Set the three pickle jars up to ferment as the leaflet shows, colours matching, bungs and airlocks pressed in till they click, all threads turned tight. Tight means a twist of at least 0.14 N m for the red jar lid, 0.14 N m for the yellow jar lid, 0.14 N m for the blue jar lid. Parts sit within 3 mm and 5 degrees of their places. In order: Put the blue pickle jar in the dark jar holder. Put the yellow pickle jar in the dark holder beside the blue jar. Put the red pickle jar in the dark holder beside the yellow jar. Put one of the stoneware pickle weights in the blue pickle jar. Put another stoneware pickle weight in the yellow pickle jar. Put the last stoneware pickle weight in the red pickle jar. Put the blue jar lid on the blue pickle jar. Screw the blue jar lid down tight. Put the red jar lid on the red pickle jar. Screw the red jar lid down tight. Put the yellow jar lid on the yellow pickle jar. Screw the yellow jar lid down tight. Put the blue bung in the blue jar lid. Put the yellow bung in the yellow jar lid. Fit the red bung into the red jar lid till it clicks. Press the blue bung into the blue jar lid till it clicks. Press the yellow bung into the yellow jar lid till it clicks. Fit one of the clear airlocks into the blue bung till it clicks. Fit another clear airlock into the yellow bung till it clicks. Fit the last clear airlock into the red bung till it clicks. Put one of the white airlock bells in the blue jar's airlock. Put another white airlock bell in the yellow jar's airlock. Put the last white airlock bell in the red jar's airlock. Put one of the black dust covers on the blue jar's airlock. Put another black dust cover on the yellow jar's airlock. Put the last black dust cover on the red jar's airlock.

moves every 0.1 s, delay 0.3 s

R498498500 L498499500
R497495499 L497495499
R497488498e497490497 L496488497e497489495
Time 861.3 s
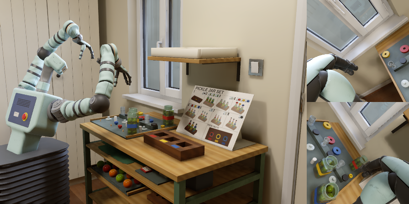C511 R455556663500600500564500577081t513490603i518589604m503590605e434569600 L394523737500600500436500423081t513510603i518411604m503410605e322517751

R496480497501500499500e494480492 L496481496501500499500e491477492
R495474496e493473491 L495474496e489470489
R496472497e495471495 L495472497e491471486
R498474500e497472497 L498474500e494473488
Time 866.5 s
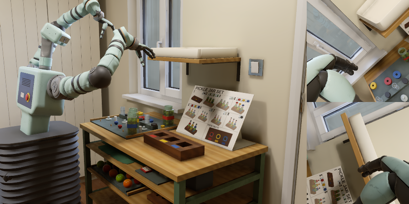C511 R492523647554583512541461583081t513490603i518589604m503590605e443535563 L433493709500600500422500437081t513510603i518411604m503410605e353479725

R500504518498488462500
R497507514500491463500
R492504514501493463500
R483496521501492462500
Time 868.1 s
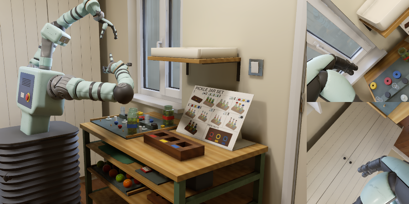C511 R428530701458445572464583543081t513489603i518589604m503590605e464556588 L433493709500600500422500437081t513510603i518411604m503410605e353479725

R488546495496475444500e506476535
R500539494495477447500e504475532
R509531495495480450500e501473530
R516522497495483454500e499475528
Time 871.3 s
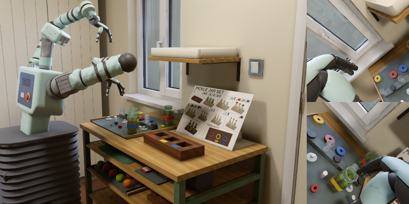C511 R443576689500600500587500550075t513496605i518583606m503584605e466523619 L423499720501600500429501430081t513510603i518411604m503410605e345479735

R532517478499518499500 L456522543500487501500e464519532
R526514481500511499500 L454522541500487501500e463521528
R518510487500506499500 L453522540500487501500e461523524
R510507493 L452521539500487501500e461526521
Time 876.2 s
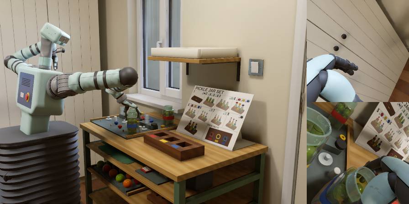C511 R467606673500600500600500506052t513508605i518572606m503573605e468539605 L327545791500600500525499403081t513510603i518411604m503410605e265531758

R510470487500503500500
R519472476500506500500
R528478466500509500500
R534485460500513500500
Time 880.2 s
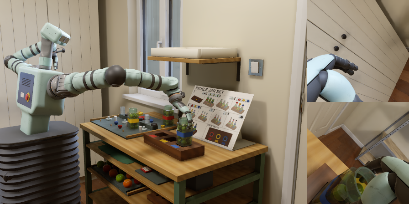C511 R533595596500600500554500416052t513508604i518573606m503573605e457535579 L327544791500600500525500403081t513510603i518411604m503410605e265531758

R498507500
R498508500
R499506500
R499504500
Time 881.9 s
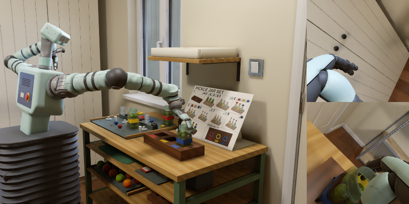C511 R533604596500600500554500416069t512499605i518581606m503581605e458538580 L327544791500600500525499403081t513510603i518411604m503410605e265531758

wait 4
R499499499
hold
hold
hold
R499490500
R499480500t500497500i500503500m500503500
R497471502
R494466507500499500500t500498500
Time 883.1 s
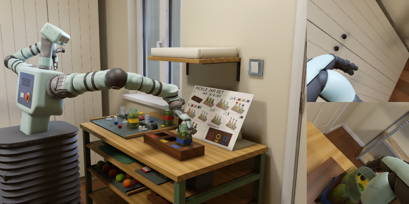C511 R533603596500600500554500416069t512499605i518580606m503580605e458538580 L327544791500600500525499403081t513510603i518411604m503410605e265531758

R487469519500496500500
R479476533500493500500
R471484544500489501500
R466491551500484501500
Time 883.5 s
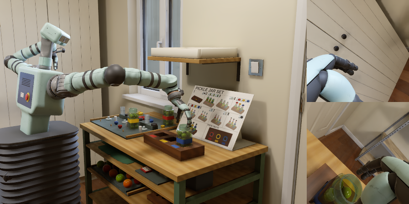C511 R532591599500600500555500416074t512496605i518583606m503582605e456534578 L327544791500600500525500403081t513510603i518411604m503410605e265531758

R465497553500480500500e501495504
R465500554500477501500e503494507
R464501555501474501500e505497509
R464501555501472501500e507500511
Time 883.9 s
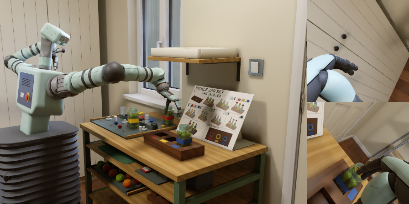C511 R519585619501600499571499429074t512496605i518583606m503583605e455531578 L327545791500600500525499403081t513510603i518411604m503410605e265531758

R464501554500471501500e509502513 L499499499
R465502554500471501500
R465502555501471501500
R464502555501472501500
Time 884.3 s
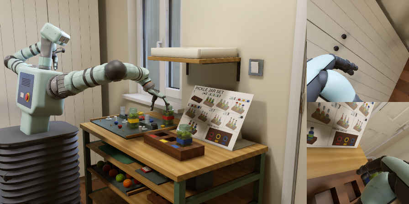C511 R504586643501600499593499463074t512496605i518583606m503583605e457530581 L327545791500600500525499403081t513510603i518411604m503410605e265531758

R464502554501474501500
R464502554501476501500
R465501554501480501500
R466501552501484501500
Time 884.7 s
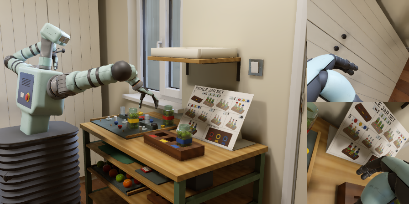C511 R488587668501600499600499505074t512496605i518583606m503583605e462531591 L327545791500600500525499403081t513510603i518411604m503410605e265532758

R469501546501489500500
R475501537501494500500
R482503525501497501500
R489503515
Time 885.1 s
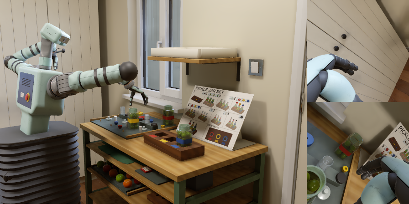C511 R474588691500600500595500532074t512496605i518583606m503583605e468533609 L327545791500600500525499403081t513510603i518411604m503410605e265532758

R495501506500499500500
hold
hold
hold
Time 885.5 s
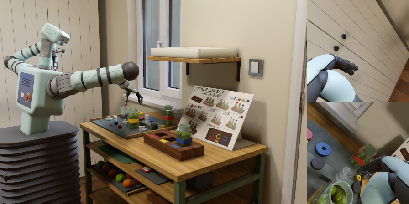C511 R467590702500600500593500536074t512496605i518583606m503583605e469534622 L327545791500600499525499403081t513510603i518411604m503410605e265532758

hold
R500499499
R501499498
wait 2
R499499499
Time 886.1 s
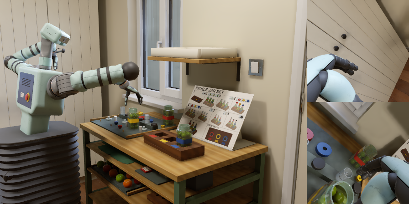C511 R467590702500600500593500536074t512496605i518583606m503583605e469534623 L327545791501600499525499403081t513510603i518411604m503410605e265532758

hold
R499503499
R500512499501499500500
R500521498
R500529498500499500500
R499529498
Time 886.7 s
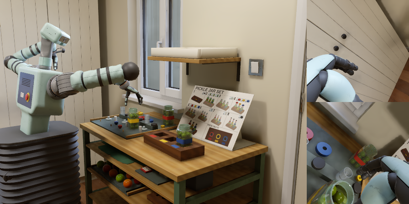C511 R467591702500600500593500536074t512496605i518583606m503583605e469535623 L327545791501600499525499403081t513510603i518411604m503410605e265532758

R499521499
R500512499t500505500i500495500m500495500
R500504499t500511500i500490500m500489500
Rt500511500i500489500m500488500
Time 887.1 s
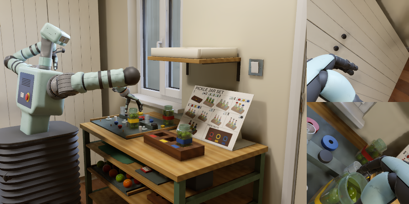C511 R467603701500600500593500538074t512496605i518583606m503583605e470541624 L327545791501600499525499403081t513510603i518411604m503410605e265532758

Rt500510500i500490500m500488500
Rt500502500i500490500m500496500
Rt501509500i500496500
Rt501521498i500491499m500495498
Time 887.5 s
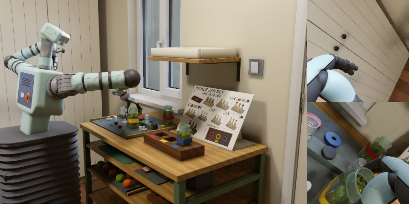C511 R467606702500600500593500538057t512504605i518574606m503573605e470543624 L327545791501600499525499403081t513510603i518411604m503410605e265532758

Rt502530495i500485498m500492498
Rm500491498
Rt502529495i499482498m500488498
hold
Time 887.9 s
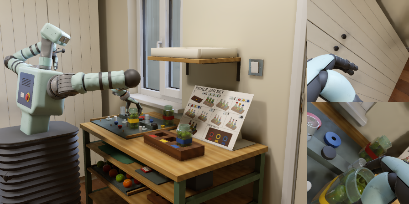C511 R467606702500600500593500538053t513506605i518572605m503572605e470543624 L327545791500600499525499403081t513510603i518411604m503410605e265532758

hold
R500492499
R500484498
R502474495500502500500
R504466489500506500500
R511466479500515500500
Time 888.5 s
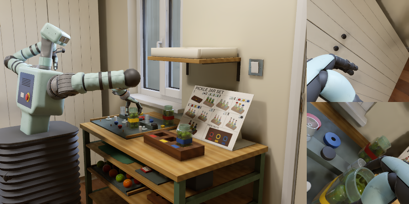C511 R467604701500600500593500538052t513507605i517571605m503572605e470543624 L327545791500600499525499403081t513510603i518411604m503410605e265532758

R518471469500523500500
R522480464500529500500
R523488463500533499500
R521493466499534499500
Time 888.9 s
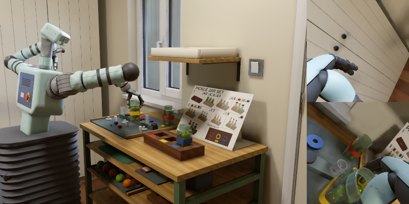C511 R471592695500600500598500522052t513507605i517571605m503572605e469535619 L327545791501600499525499403081t513510603i518411604m503410605e265532758

R519496469499535500500
R517498470500535500500t500529495e498494499
R516499471500535499500e497490502
R516499472499535499500e498492504
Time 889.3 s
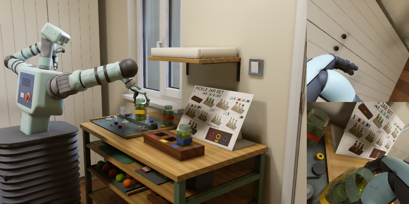C511 R481588680500600500596500473052t513507605i517571605m503572605e468530613 L327545791500600500525499403081t513510603i518411604m503410605e265532758

R516499473499535500500e499496503
R516499474499535500500e499496503
R516499474499535499500e499497501
R515498473500535499500
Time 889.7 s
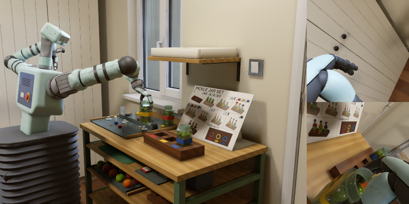C511 R487588669500600501573500432052t512507605i517571605m503572605e467527612 L327545791501600500525499403081t513510603i518411604m503410605e265532758

R515498473500535500500e500500500
R515499473500534500500e500500500
R515499473499534499500
R516499472499534500500
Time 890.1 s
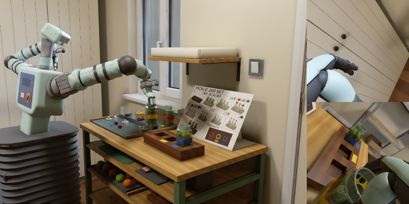C511 R495589656500600501521501402052t512507605i517571605m503572605e466526612 L327545791500600499525499403081t513510603i518411604m503410605e265532758

R517499471500534500500
R519499468500534499500
R520499465500534499500
R522500461500531500500
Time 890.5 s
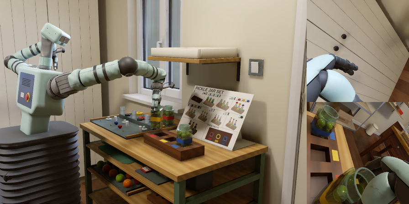C511 R503590644499600500468500405052t512507605i517571605m503572605e467528611 L327545791500600500525499403081t513510603i518411604m503410605e265532758

R523500460500527499500
R521500464499519499500
R517501470499511499500
R511502480500505499500
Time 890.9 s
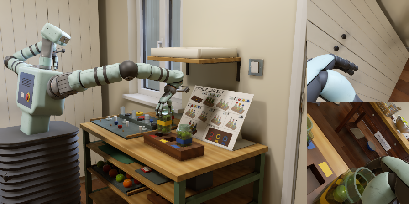C511 R513591628499600501426500433052t512507605i517571605m503572605e468532609 L327545791500600500525499403081t513510603i518411604m503410605e265532758

R506503489
R502501495
hold
hold
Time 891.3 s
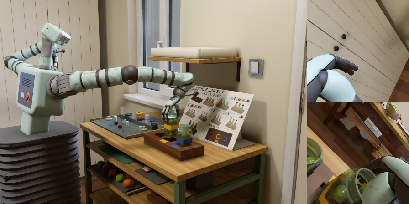C511 R520593616500600501416500446052t512507605i517571605m503572605e469537612 L327545791500600500525500403081t513510603i518411604m503410605e265532758

hold
hold
R497497500t503529495
R496497500
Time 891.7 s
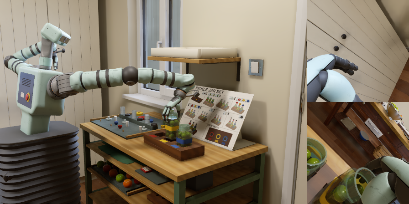C511 R521594615500600501416500445052t512507605i517571605m503572605e470539613 L327545791500600500525500403081t513510603i518411604m503410605e265532758

hold
hold
R498497500
hold
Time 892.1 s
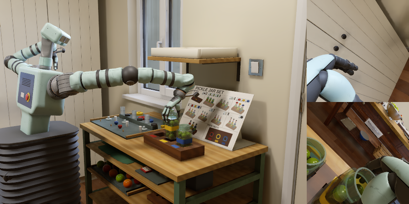C511 R520594615500600500416500445052t512507605i517571605m503572605e469538613 L327545791500600500525499403081t513510603i518411604m503410605e265532758

hold
R498499500
R498501500
R498502500
R498502500
R498503500
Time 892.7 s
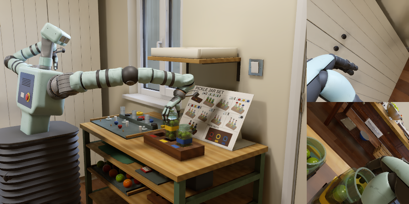C511 R520594616500600501416500445052t513507605i517571605m503572605e469538613 L327545791500600500525499403081t513510603i518411604m503410605e265532758

R498504500
R498506500t501529495
R498508499
R498508499
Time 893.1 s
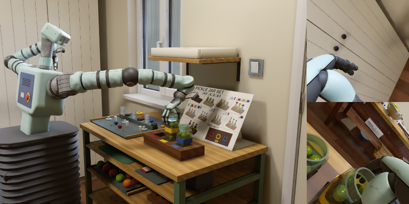C511 R520596616500600500416500445052t513507605i517571605m503572605e470540613 L327545791500600500525499403081t513510603i518411604m503410605e265532758

R498507499
R497505500
R497502500
R498500499
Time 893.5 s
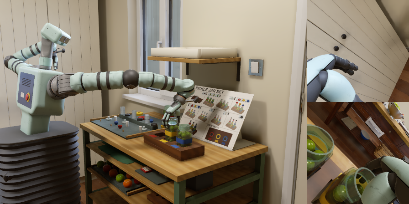C511 R521601616500600500416500445052t512507605i517571605m503572605e470543613 L327545791500600500525499403081t513510603i518411604m503410605e265532758

R498500500t500515499i500491500m501494500
Rt501500500i500499500m500499500
Rt500499500i500501500m500501500
Rt500499500i500502500m500502500
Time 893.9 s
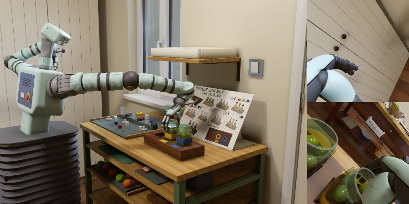C511 R520604616500600501416500445052t512507605i517571605m503572605e470544613 L327545791500600500525499403081t513510603i518411604m503410605e265532758

Rt500499500i500502500m500502500
R499499499t500498500i500503500m500503500
Rt500494500i500506500m500506500
Rt500495500i500505500m500505500
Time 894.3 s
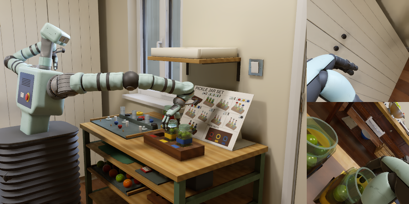C511 R520604616500600500416500445057t512504605i517574606m503574605e470545613 L327545791500600500525499403081t513510603i518411604m503410605e265532758

hold
hold
hold
hold
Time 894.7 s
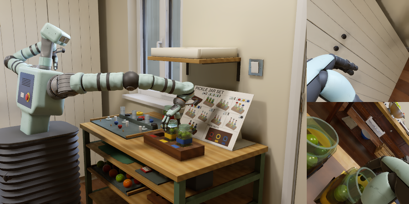C511 R520604616500600501416500445068t512499605i518579606m503579605e470545613 L327545791500600500525499403081t513510603i518411604m503410605e265532758

R498490500
R498481500t500497500i500503500m500503500
R498472502500497500500
R498466508500492500500
R498470517499481500500
R498479525499471500500
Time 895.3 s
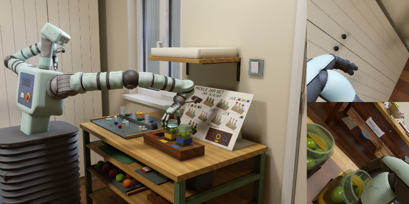C511 R520600616500600500416500445070t512498605i518580606m503580605e470542613 L327545791500600500525499403081t513510603i518411604m503410605e265532758

R499486527500466500500
R499491526500465500500e498490499
R499495524500465500500
R499496522500464500500
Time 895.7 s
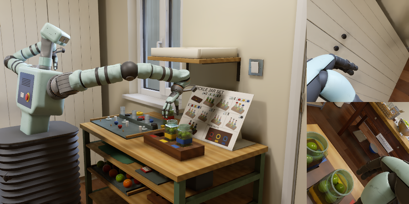C511 R520588623500600500435500424074t512495605i518583606m503582605e468532614 L327545791500600500525499403081t513510603i518411604m503410605e265532758

R499497520500464501500
R499498520501465501500
R499499520501465500500
R499498520500465500500
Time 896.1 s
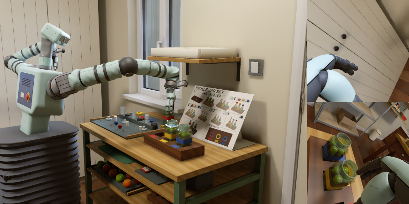C511 R520586634500600499485500401074t512495605i518583606m503582605e467527612 L327545791500600500525499403081t513510603i518411604m503410605e265532758

R499498520500465500500
R499500519501464500500
R499500519501464500500
R499500520501465500500
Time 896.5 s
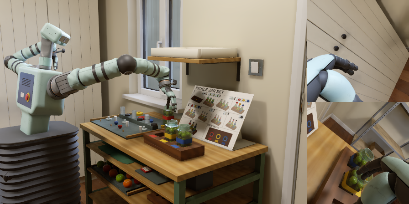C511 R520586644500600499540499408074t512495605i518583606m503582605e466525608 L327545791500600500525499403081t513510603i518411604m503410605e265532758

R499500522501465500500
R500500523501465500500
R500500526501464501500
R500500529501465501500
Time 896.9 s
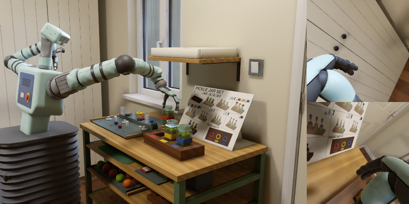C511 R520586654500600499583499444074t512495605i518583606m503582605e465525603 L327545791500600500525499403081t513510603i518411604m503410605e265532758

R499501537501469500500
R499501546501473500500
R500501555501480500500
R500501561501486500500
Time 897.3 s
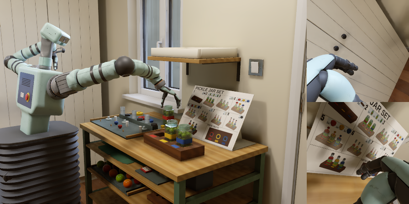C511 R520586666500600499600500496074t512495605i518583606m503582605e464527601 L327545791500600500525499403081t513510603i518411604m503410605e265532758

R499501563501489500500
R499501561501491499500
R499501553501492499500
R499501543501494500500
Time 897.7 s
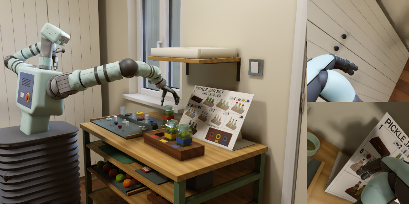C511 R520587690500600499596500528074t512495605i518583606m503582605e468530616 L327545791500600500525500403081t513510603i518411604m503410605e265532758

R499502530501496500500
R500503517501498499500
R500502507
hold
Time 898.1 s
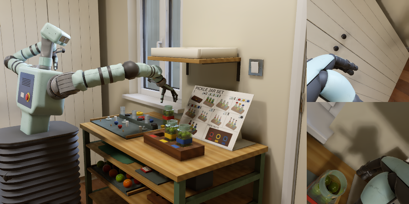C511 R520588714499600499591501541074t512496605i518583606m503582605e467535637 L327545791500600500525499403081t513510603i518411604m503410605e265532758

R500499498500500500500
hold
hold
hold
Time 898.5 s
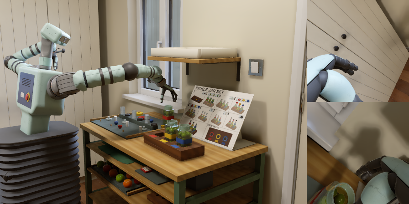C511 R520590719500600500590500543074t512496605i518583606m503582605e466537642 L327545791500600500525499403081t513510603i518411604m503410605e265532758

hold
R500499498
R501499497
hold
R500498498
hold
